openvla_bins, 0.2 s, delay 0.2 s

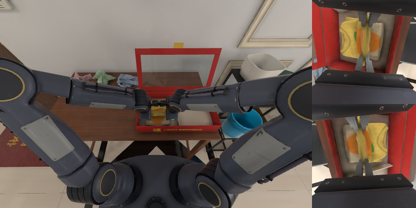R 63 47 654, -13 27 95, 0 -96 28, 6. L -38 48 653, 12 28 95, 0 96 -28, 7. Base. Head 0 54. Camera 649, 0 -58 -81

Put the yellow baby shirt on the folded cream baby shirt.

128 138 131 129 128 128 8 128 138 131 128 128 128 11 128 128 128 128 128
